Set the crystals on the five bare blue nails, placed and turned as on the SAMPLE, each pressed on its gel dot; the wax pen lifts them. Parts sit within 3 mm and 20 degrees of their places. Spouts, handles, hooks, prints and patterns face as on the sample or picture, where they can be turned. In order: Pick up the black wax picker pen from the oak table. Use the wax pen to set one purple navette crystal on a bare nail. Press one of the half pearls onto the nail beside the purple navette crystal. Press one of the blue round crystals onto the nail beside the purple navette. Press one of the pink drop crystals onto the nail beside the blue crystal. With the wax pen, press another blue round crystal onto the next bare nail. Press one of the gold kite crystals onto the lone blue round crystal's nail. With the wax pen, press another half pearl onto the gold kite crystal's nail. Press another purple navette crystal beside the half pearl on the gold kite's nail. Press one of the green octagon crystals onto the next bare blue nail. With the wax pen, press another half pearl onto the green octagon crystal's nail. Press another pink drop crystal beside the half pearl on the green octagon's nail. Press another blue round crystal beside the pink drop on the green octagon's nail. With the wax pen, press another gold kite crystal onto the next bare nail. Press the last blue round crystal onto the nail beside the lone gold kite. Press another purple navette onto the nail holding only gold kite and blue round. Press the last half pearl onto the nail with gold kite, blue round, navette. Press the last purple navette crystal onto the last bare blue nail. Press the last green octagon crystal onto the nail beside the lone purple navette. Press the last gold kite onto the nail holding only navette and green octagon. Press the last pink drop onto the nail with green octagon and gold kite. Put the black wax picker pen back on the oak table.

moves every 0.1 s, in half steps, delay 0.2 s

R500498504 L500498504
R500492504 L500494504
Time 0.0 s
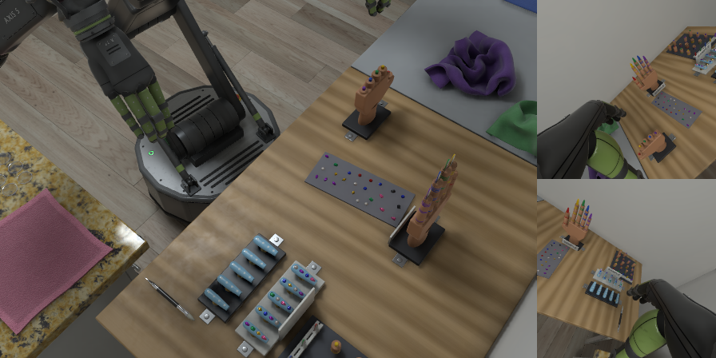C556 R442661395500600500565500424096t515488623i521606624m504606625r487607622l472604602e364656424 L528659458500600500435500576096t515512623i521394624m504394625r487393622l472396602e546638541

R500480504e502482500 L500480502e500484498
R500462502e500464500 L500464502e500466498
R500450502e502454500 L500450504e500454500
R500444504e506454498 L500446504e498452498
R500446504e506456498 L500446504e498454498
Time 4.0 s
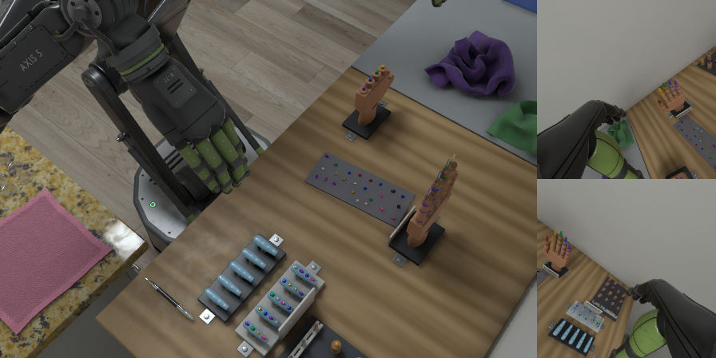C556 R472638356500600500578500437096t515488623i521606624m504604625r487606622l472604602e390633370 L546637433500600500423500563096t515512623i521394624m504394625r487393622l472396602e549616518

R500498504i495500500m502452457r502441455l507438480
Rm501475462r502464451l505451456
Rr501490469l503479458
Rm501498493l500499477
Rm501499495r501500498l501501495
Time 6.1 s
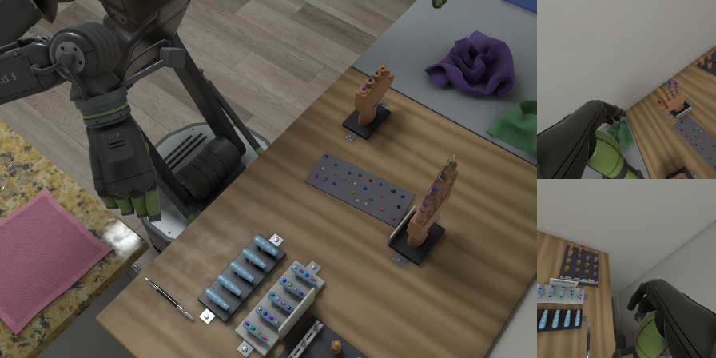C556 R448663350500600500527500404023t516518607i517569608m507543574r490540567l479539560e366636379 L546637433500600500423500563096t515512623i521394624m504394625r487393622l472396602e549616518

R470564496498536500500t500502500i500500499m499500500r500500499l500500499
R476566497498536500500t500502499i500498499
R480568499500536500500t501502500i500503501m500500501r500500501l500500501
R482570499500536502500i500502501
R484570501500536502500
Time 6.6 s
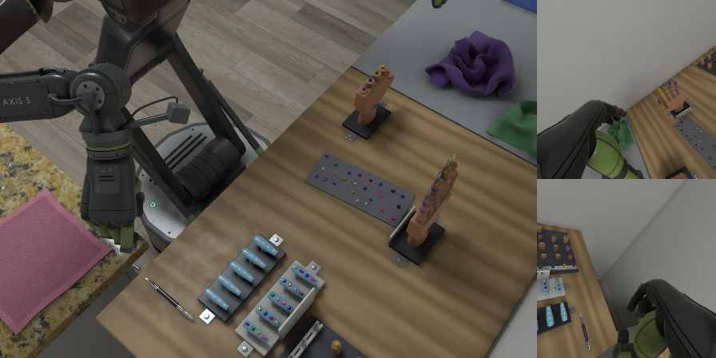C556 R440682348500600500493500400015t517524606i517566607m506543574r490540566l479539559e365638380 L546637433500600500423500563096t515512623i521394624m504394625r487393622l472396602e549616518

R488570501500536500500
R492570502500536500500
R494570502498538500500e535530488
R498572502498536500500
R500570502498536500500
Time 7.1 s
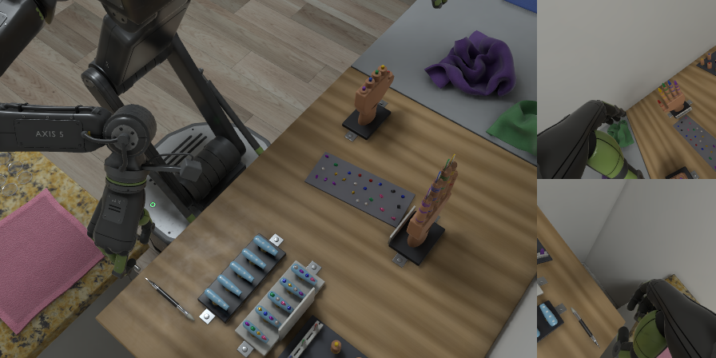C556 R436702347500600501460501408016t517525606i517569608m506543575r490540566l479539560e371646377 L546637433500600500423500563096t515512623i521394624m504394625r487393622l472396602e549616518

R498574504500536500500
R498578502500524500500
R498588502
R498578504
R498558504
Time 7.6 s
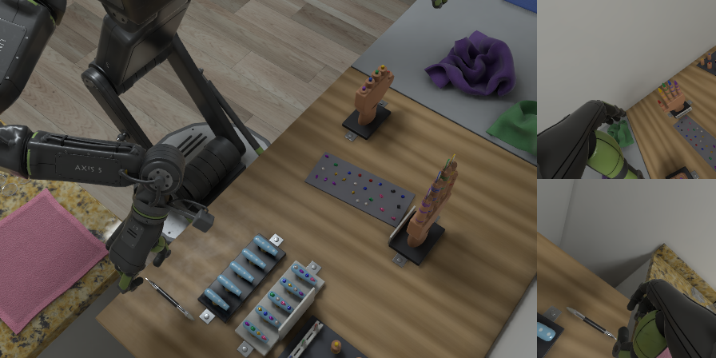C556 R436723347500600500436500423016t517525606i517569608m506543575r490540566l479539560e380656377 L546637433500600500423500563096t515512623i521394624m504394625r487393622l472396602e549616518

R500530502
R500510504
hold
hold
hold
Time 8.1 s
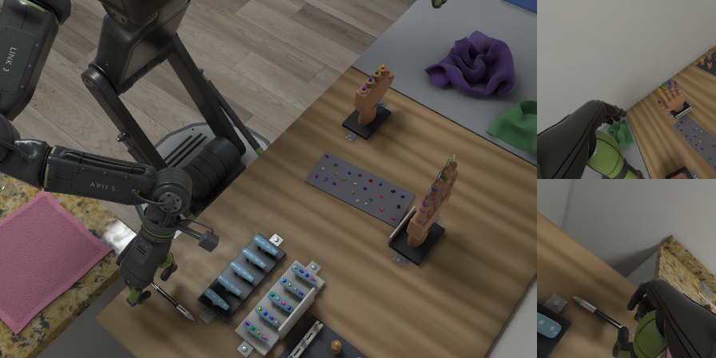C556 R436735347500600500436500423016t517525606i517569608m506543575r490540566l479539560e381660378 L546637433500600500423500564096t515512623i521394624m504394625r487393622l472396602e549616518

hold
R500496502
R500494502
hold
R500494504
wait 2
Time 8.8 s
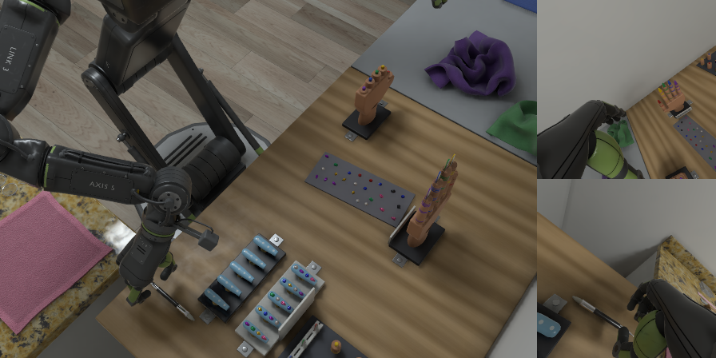C556 R436734347500600500436500423016t517525606i517569608m506543575r490540566l479539560e381660378 L546637433500600500423500563096t515512623i521394624m504394625r487393622l472396602e549616518

R500500502
R500504502
R498506502
R498508502
R498508502
R500508502
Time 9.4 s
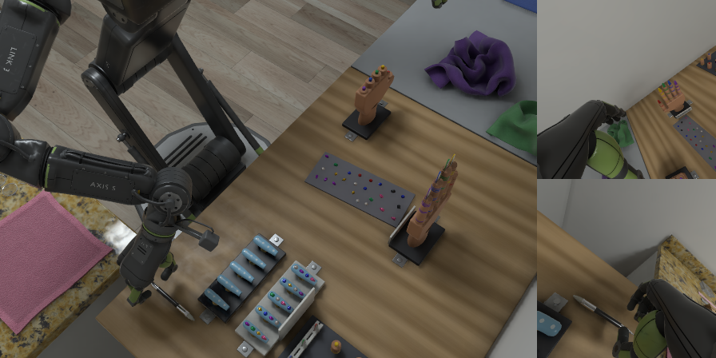C556 R436735347500600500436500423016t517525606i517569608m506543575r490540566l479539560e381661378 L546637433500600500423500564096t515512623i521394624m504394625r487393622l472396602e549616518

R500508502
R500508502
R498508502
R498508504
R498508504
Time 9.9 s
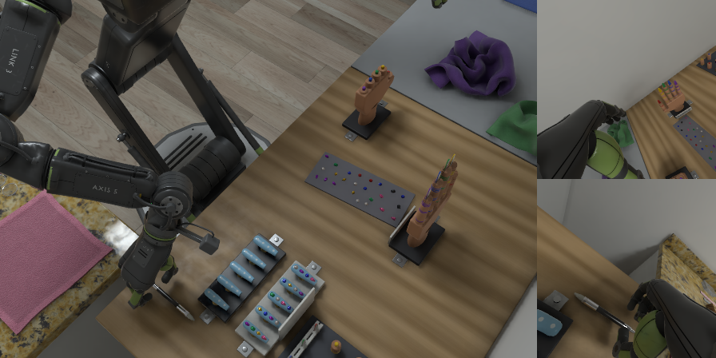C556 R436738347500600500436500423016t517525606i517569608m506543575r490540566l479539560e382662378 L546637433500600500423500564096t515512623i521394624m504394625r487393622l472396602e549616518

R500508502
R500508502
R500508502
R500508502
R500506502
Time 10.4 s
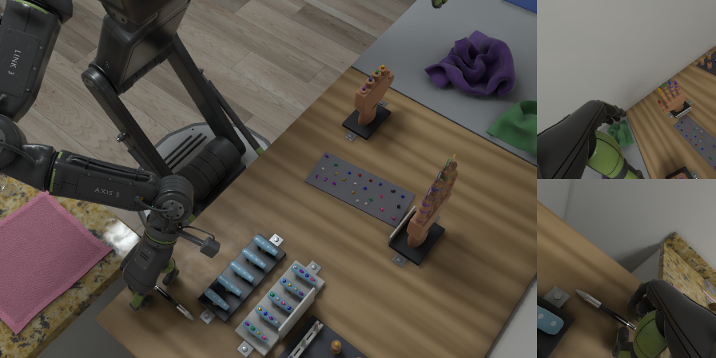C556 R436741347500600500436500423016t517525606i517569608m506543575r490540566l479539560e383663378 L546637433500600500423500564096t515512623i521394624m504394625r487393622l472396602e549616518

R500504502
R500504502
R500504504
R500496502
Ri499500501
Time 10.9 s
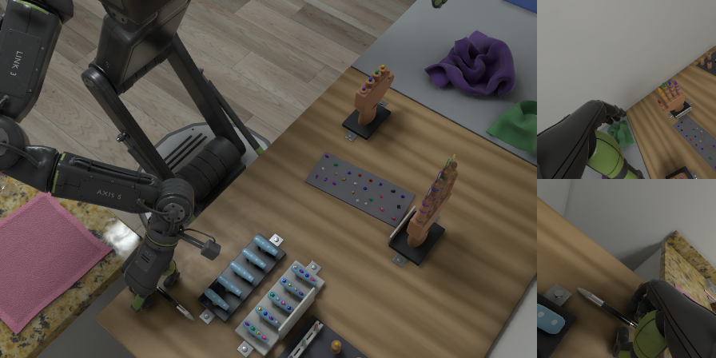C556 R436743347500600500436500423016t517525606i517568607m506543575r490540566l479539560e383664379 L546637433500600500423500563096t515512623i521394624m504394625r487393622l472396602e549616518

hold
hold
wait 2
Rt500505500i501495500
hold
Ri501495500
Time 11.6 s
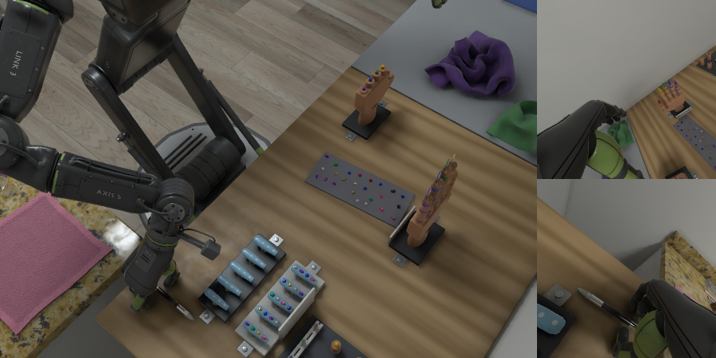C556 R436743347500600500436500423015t517525606i517568608m506543575r490540566l479539560e383664379 L546637433500600500423500564096t515512623i521394624m504394625r487393622l472396602e549616518

R500498504t500502500i500495500
Ri500495500
Rt500502500i500495500
Rt500503500i501495500
Rt500504500i501495500
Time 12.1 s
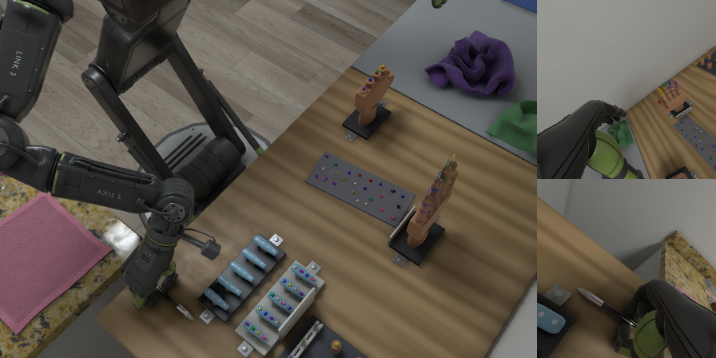C556 R436743347500600500436500423006t517531606i518560608m506543575r490540566l479539560e383664379 L546637433500600500423500564096t515512623i521394624m504394625r487393622l472396602e549616518

Rt500504500i500495500
Rt500502500i500498500
Rt500501499i500499499m500500499r500500499l500500499
R498500502t501502498i501497498m500500497r500500497l500500497
hold
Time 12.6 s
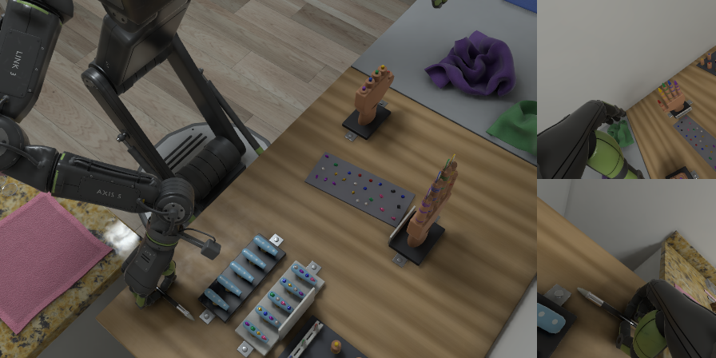C556 R436743347500600500436500423000t517534607i519555608m506543575r490540566l479539560e383664379 L546637433500600500423500563096t515512623i521394624m504394625r487393622l472396602e549616518

Rt501504498i501496498m500500497r500500497l501500497
Rm500500497r500500497l501501498
Rt500504499m500500497r500500497l501501498
Ri500496499m500500497r500500497l500500498
R500500502
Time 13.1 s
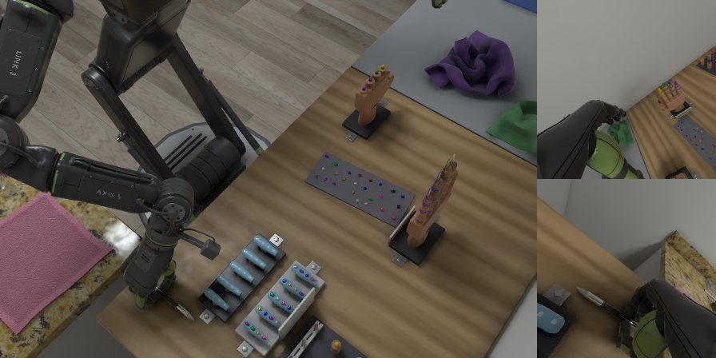C556 R436743347500600500436500423000t518535606i519555607m506543569r490540561l479540555e383664379 L546637433500600500423500563096t515512623i521394624m504394625r487393622l472396602e549616518

Rm500500497r500501498l500501498
hold
hold
R500496502t501509496i502492496m500501499r499501499
R500492502t502515491i503486491m500501500
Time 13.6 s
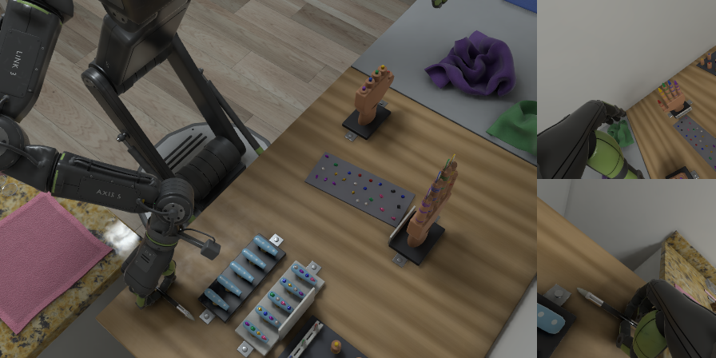C556 R436743347500600500436500423000t518534606i519554608m507543566r491541559l479541553e383664379 L546637433500600500423500564096t515512623i521394624m504394625r487393622l472396602e549616518

R500486502t503520488i504482487m500501499
R500478502t502519488i503482486m500501498r500501499l500500499
R500472502t502520488i504481486r500501498
R500466502l500501499
R500460502m500500499
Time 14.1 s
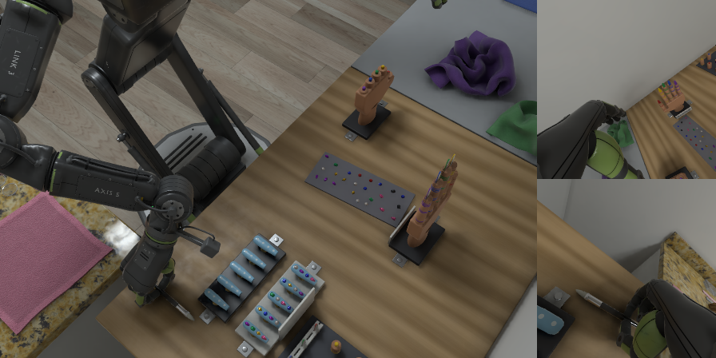C556 R436739347500600500436500423000t518536606i519554608m507545564r490542557l478541552e382663378 L546637433500600500423500564096t515512623i521394624m504394625r487393622l472396602e549616518

R500458502
R500462502
R500472502
R500484504
hold
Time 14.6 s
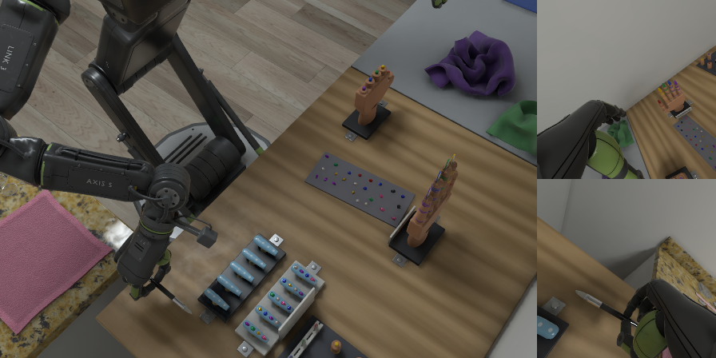C556 R436730347500600500436500423000t517536606i519554609m507545563r490543556l478542551e380659377 L546637433500600500423500563096t515512623i521394624m504394625r487393622l472396602e549616518

R500496502i505480484
hold
Rm499497503
Rm499500507
Rm500500508
Rm500501508
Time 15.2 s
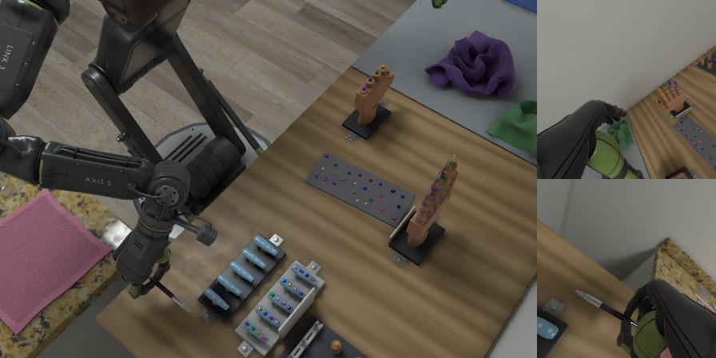C556 R436729347500600500436500423000t517536606i519554608m506543566r490543556l478542551e380659377 L546637433500600500423500563096t515512623i521394624m504394625r487393622l472396602e549616518

Rm499502508
Rm499502508
Rm499503508
Rm500503509
Rm500504509
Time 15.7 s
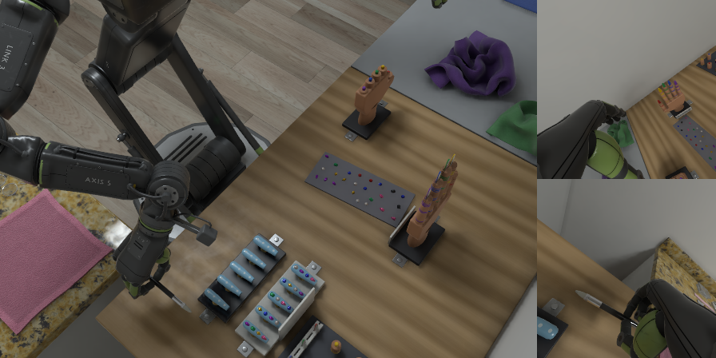C556 R436729347500600500436500423000t517536606i519554608m505545578r490543556l478542551e380659377 L546637433500600500423500564096t515512623i521394624m504394625r487393622l472396602e549616518

Rm500505509
Rm500506508
Rm500506508
hold
Rm500495502
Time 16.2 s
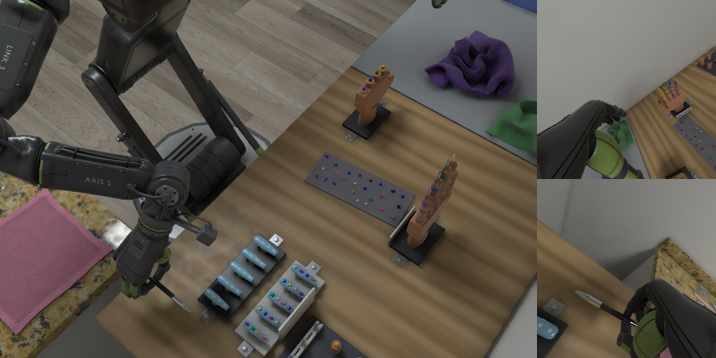C556 R436729347500600500436500423002t517536606i519554608m505552591r490543556l478542551e380659377 L546637433500600500423500563096t515512623i521394624m504394625r487393622l472396602e549616518

Rm500496503
Rm500508508
Rm500508508
Rm500509508
Rm500510507
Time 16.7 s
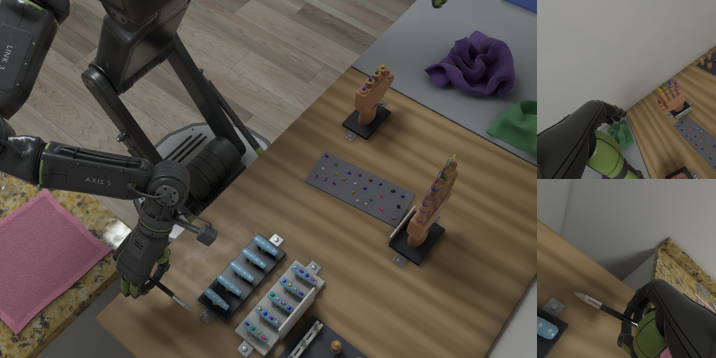C556 R436729347500600500436500423004t517536606i519554609m505557602r490543556l478542551e380659377 L546637433500600500423500563096t515512623i521394624m504394625r487393622l472396602e549616518

Rm500511506
Rm500511506
Rm500512505
Rm500512504
hold
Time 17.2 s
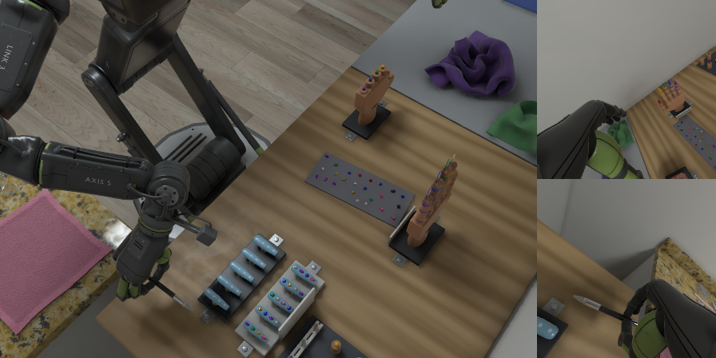C556 R436729347500600500436500423010t516539606i518555610m505573612r490543556l478542551e380659377 L546637433500600500423500563096t515512623i521394624m504394625r487393622l472396602e549616518

hold
Rm499493503
Rm499493503
Rm499493502
Rm500491500
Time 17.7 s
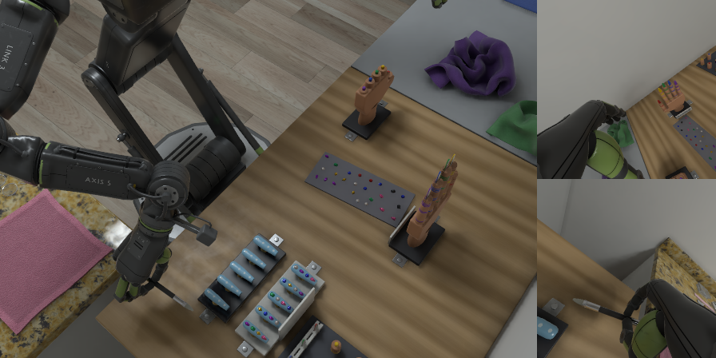C556 R436729347500600500436500423011t516539607i518556610m504576617r490543556l478542551e380659377 L546637433500600500423500564096t515512623i521394624m504394625r487393622l472396602e549616518

Rm500490499
Rm501490499
Rm501490498
Rm501490497
hold
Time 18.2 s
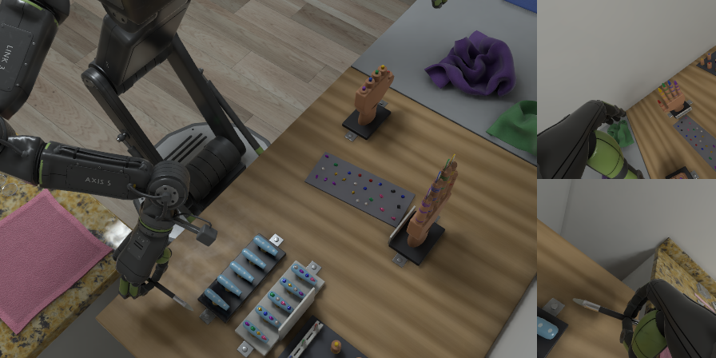C556 R436729347500600500436500423004t516539607i518556610m504562616r490543556l478542551e380659377 L546637433500600500423500564096t515512623i521394624m504394625r487393622l472396602e549616518

hold
Rm500490496
hold
hold
Rm501494497
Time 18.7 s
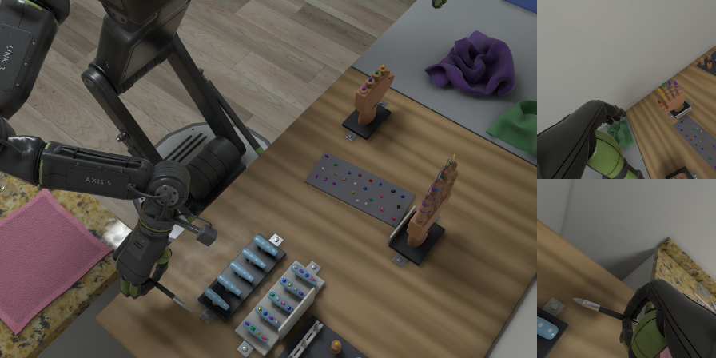C556 R436729347500600500436500423002t517539607i518556610m504556615r490543556l478542551e380659377 L546637433500600500423500563096t515512623i521394624m504394625r487393622l472396602e549616518

hold
hold
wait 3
R498480498500492504500
R496462494502484508500
R498444492503476512500
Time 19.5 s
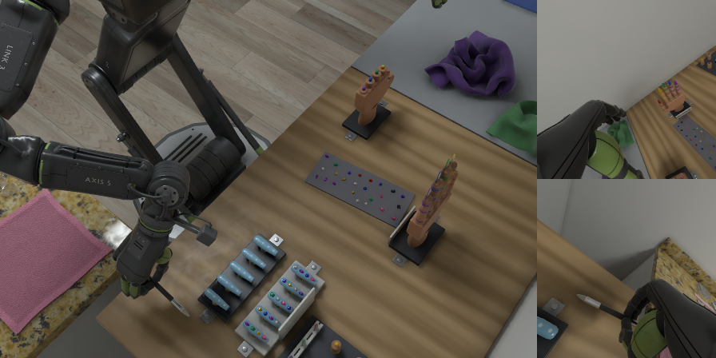C556 R436729347500600500437500423001t518539607i518556610m504555615r490543556l478542551e380659377 L546637433500600500423500563096t515512623i521394624m504394625r487393622l472396602e549616518

R502434492503470516500
R510434497503466518500
R520440505503466518500
R529450512503468518500
R535458518503468518500
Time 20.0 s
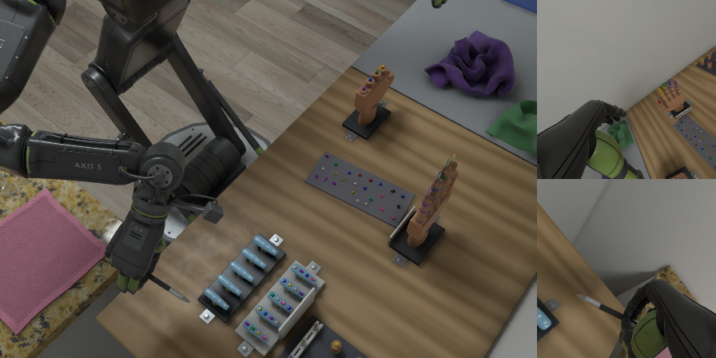C556 R437713345484599501462495408001t518539607i518556610m504555615r490543556l478542551e379653376 L546637433500600500423500564096t515512623i521394624m504394625r487393622l472396602e549616518

R539470522501466518500e534498490
R543478524499466516500
R545484526499468516500
R547488525499468516500
R548488527499466516500
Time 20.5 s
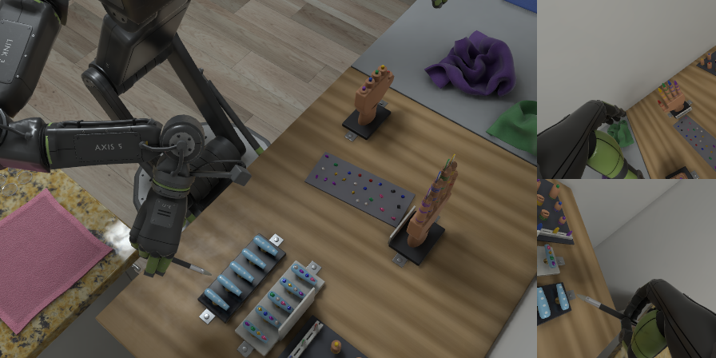C556 R446705349470595495490492401001t518539607i518556610m504555615r490543556l478542551e385652374 L546637433500600500423500564096t515512623i521394624m504394625r487393622l472396602e549616518

R548488529497466516500
R552488529497466516500
R552488529497468518500
R552488531495468516500
R554490533495466516500e552500499
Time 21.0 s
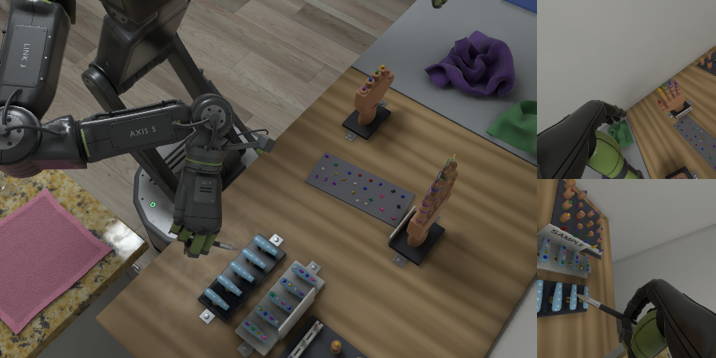C556 R461702357458589480526491404001t518539607i518556610m504555615r490543556l478542551e400655373 L546637433500600500423500563096t515512623i521394624m504394625r487393622l472396602e549616518

R554490533495466516500e552496499
R556490533493468514500e554496501
R556490537493468514500
R556490539493466514500
R556492539493466514500
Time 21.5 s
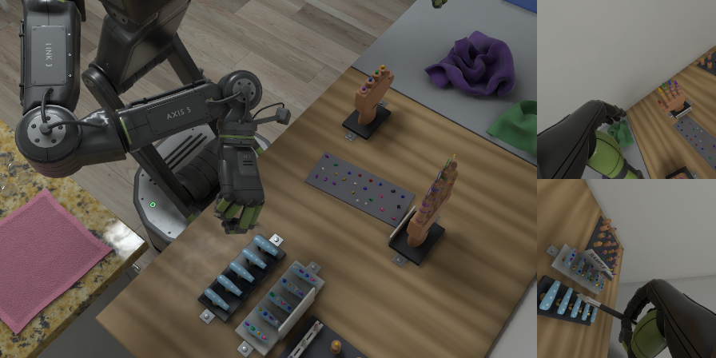C556 R476700365454580461556492417001t518539607i518556610m504555615r490543556l478542551e414655373 L546637433500600500423500563096t515512623i521394624m504394625r487393622l472396602e549616518

R556492541491466515500
R556492543491466515500
R557492545491468513500
R557492545491468513500e553490515
R555494545489466513500e551488517
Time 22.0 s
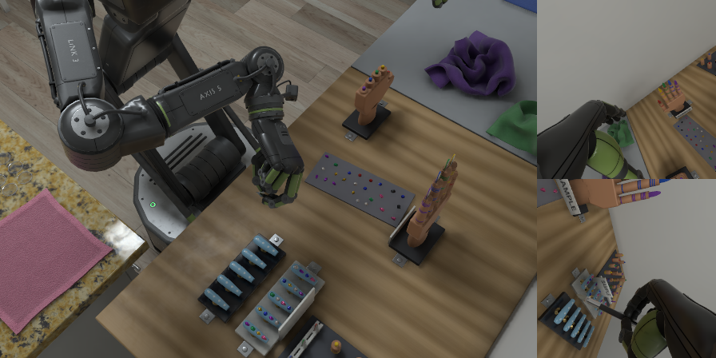C556 R492698375459570441580495440001t518539607i518556610m504555615r490543556l478542551e428655376 L546637433500600500423500563096t515512623i521394624m504394625r487393622l472396602e549616518

R555494549489466513500e549488517
R555494551489466511500
R553496551489466511500
R553498551487468511500
R551506551486468509500
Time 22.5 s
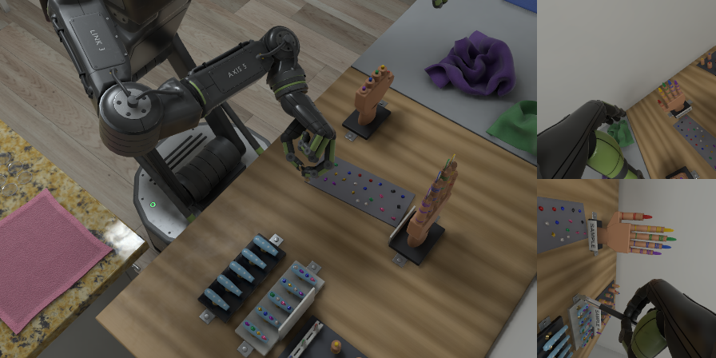C556 R507696387474558423595501468001t518539607i518556610m504555615r490543556l478542551e442652382 L546637433500600500423500563096t515512623i521394624m504394625r487393622l472396602e549616518

R547514552486466509500
R543524548486466509500e533500524
R536534544486468509500
R528548537488472507500
R517558527490476505500
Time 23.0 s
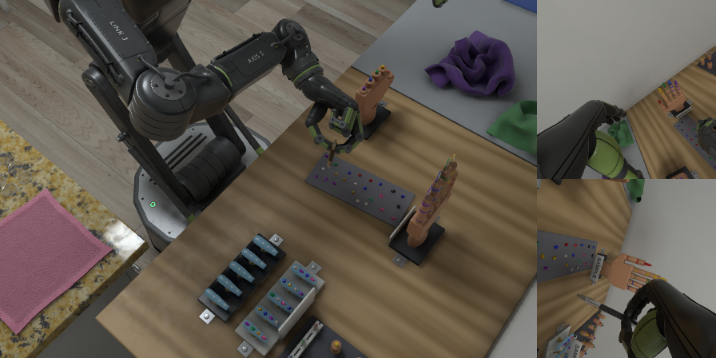C556 R521701400494545411600507497001t518539607i518556610m504555615r490543556l478542551e452653389 L546637433500600500423500564096t515512623i521394624m504394625r487393622l472396602e549616518

R509556516496486502500
R502546506
R498526502
hold
hold
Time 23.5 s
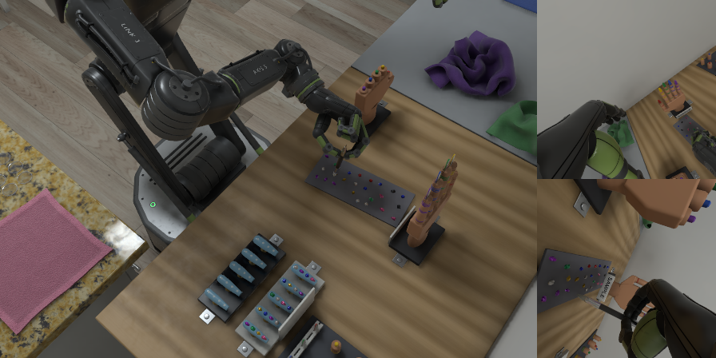C556 R525714404503541409599510508001t518539607i518556610m504555615r490543556l478542551e453660393 L546637433500600500423500564096t515512623i521394624m504394625r487393622l472396602e549616518

hold
hold
hold
R496498498
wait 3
R498500498
R500502494
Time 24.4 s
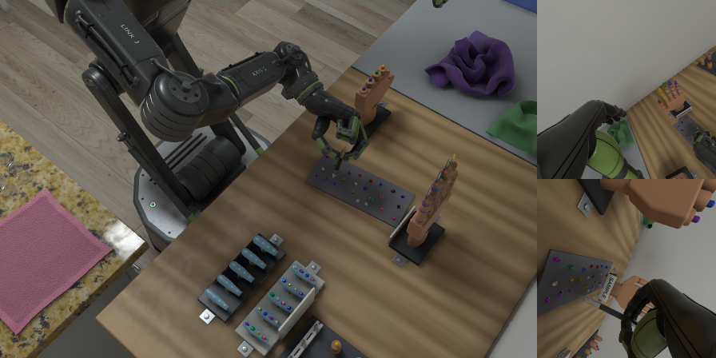C556 R524714403503541409599510508001t518539607i518556610m504555615r490543556l478542551e453660393 L546637433500600500423500563096t515512623i521394624m504394625r487393622l472396602e549616518

R502504494
R502504496500500502500
R500504498
R498504500e504496502
hold
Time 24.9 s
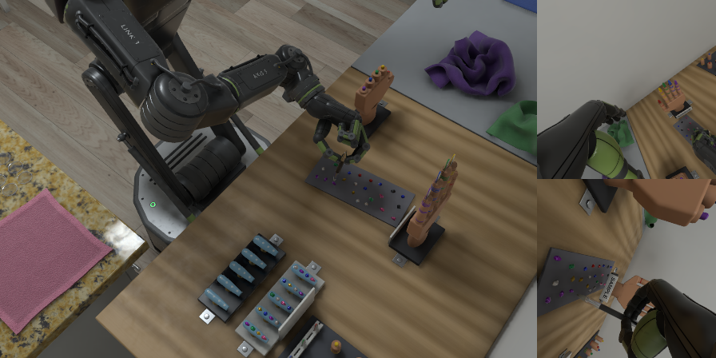C556 R525716402503541409599511508001t518539607i518556610m504555615r490543556l478542551e453660393 L546637433500600500423500563096t515512623i521394624m504394625r487393622l472396602e549616518

hold
hold
R500502500
R500506500
R498508500
R498504500
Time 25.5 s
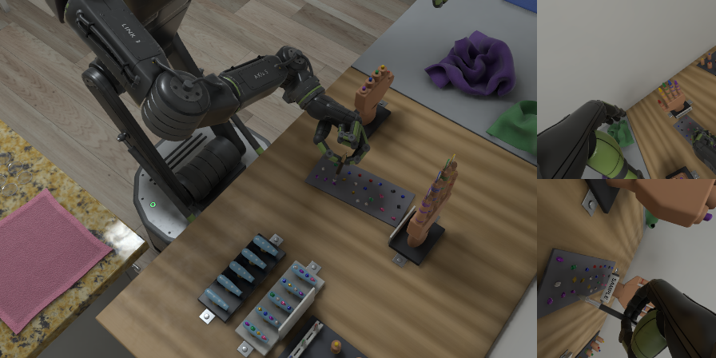C556 R525717402503541409599511508001t518539607i518556610m504555615r490543556l478542551e453660393 L546637433500600500423500564096t515512623i521394624m504394625r487393622l472396602e549616518

R498492500
R498480502
R498480500
hold
hold
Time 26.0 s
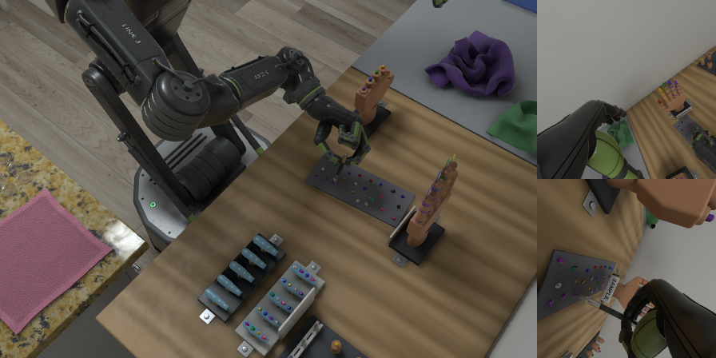C556 R525715402503541409599511508001t518539607i518556610m504555615r490543556l478542551e453659393 L546637433500600500423500564096t515512623i521394624m504394625r487393622l472396602e549616518

hold
hold
hold
R498500502
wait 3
R494466494500498498500
R483438487500494498500
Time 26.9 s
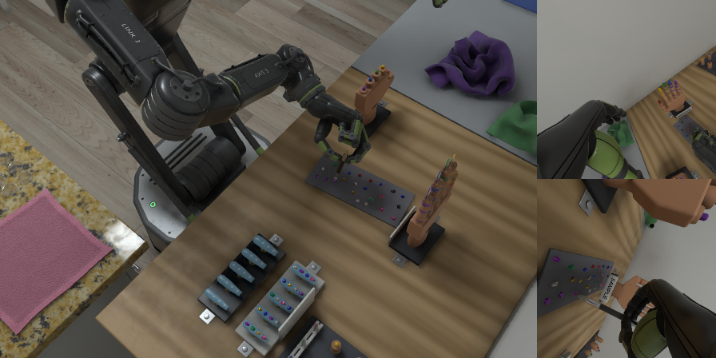C556 R525715402503541409599511508001t518539607i518556610m504555615r490543556l478542551e453659393 L546637433500600500423500563096t515512623i521394624m504394625r487393622l472396602e549616518

R462438464500490500500e455448446
R441452441500488500500e428448436
R426472428500488500500e404462435
R420490422500486500500e391468442
R420498420500486500500e383470452
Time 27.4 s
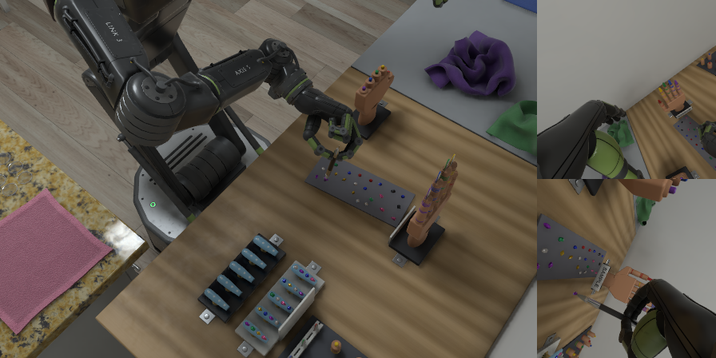C556 R516703393511541410598510516001t518539607i518556610m504555615r490543556l478542551e438648379 L546637434500600500423500564096t515512623i521394624m504394625r487393622l472396602e549616518

R424498424500488500500e382474464
R428500430500488500500e387474476
R437502439498490500500
R447508449498492500500
R460514462500492500500
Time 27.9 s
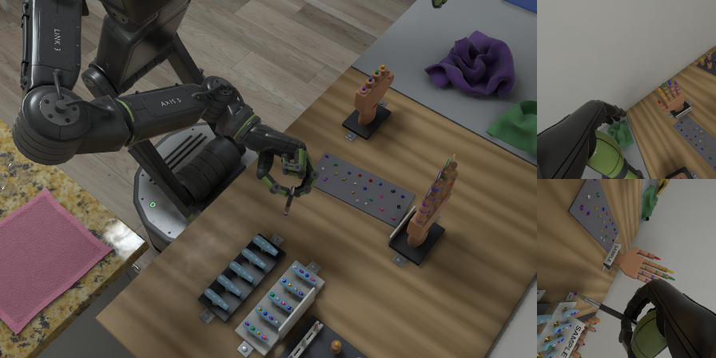C556 R498703374521542411596510527001t518539607i518556610m504555615r490543556l478542551e412642370 L546637433500600500423500564096t515512623i521394624m504394625r487393622l472396602e549616518

R473518475500494502500
R485518489500496502500
R494510498
R498502502
hold
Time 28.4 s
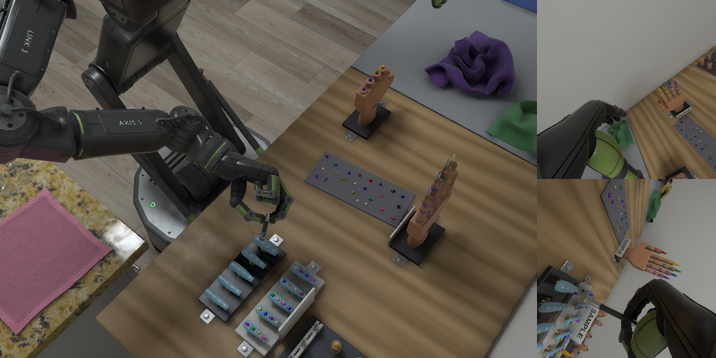C556 R489708365526542413594510533001t518539607i518556610m504555615r490543556l478542551e397642370 L546637433500600500423500563096t515512623i521394624m504394625r487393622l472396602e549616518

hold
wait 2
R502496502
R504494504
hold
hold
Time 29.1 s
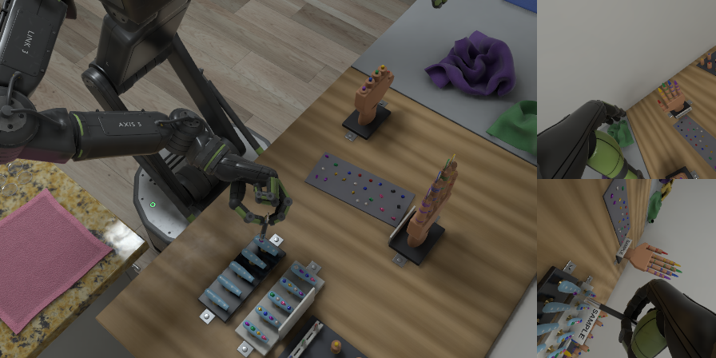C556 R489708365526542413594510533001t518539607i518556610m504555615r490543556l478542551e397642370 L546637433500600500423500564096t515512623i521394624m504394625r487393622l472396602e549616518

R498498502
hold
R498502502
R500510502
R500514504
R500510504
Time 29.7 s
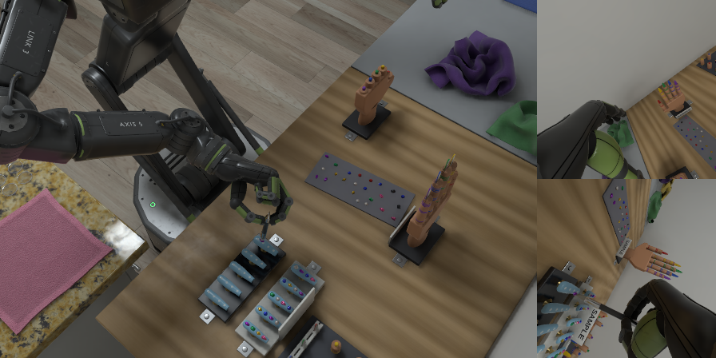C556 R489709365526541413594510533001t518539607i518556610m504555615r490543556l478542551e398642370 L546637433500600500423500564096t515512623i521394624m504394625r487393622l472396602e549616518

R500506502
R500506502
R498504502
hold
hold
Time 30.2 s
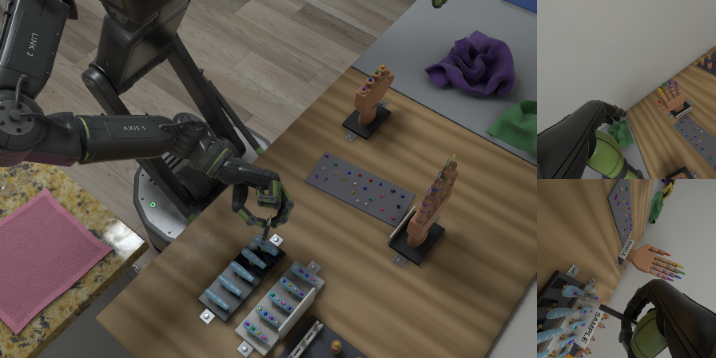C556 R490711365526541413594510533001t517539607i518556610m504555615r490543556l478542551e399644370 L546637433500600500423500563096t515512623i521394624m504394625r487393622l472396602e549616518

hold
R498502502
hold
R500496504
R509478510e512486497
R529464518e530482496
R558468533500502500500e566490498
R581480546e594504505
